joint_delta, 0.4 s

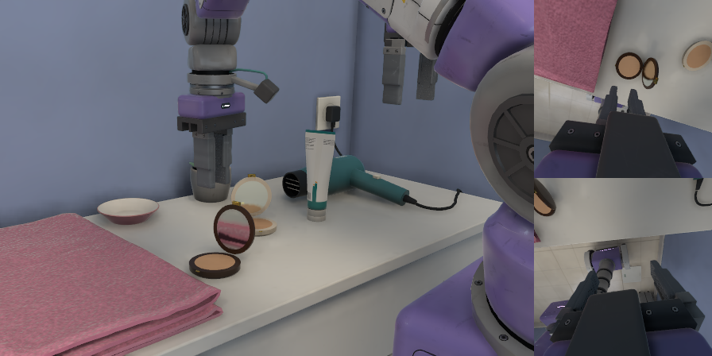R joints 9 9 7 110 -24 62 9, 391 -259 1182, 0 0 -100, 0 -100 0, 94. L joints -19 56 -2 70 -19 62 34, 552 12 1062, 0 -1 -100, 11 -99 1, 22. Torso joints 346. Camera -44 540 1264, 66 -71 -25, -73 -68 2

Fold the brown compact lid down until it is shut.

R500500500500500500501500 L464633499330517540552500
